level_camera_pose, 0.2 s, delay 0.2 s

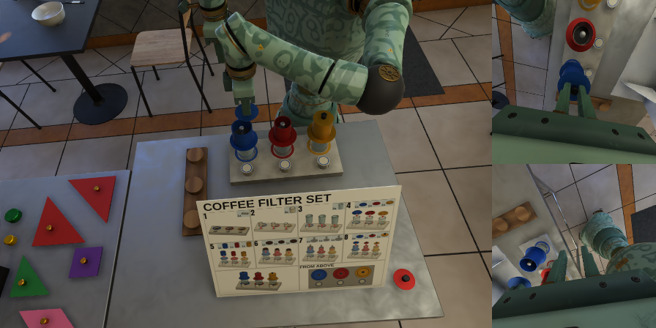R -118 571 714, 0 100 0, 11 0 99, 28. L -53 595 531, -1 100 0, 6 0 -100, 15. Base. Camera 838, -8 85 52, 100 9 0
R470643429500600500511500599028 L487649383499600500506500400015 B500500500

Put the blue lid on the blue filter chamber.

R470643428 L483654384487599499506500400009
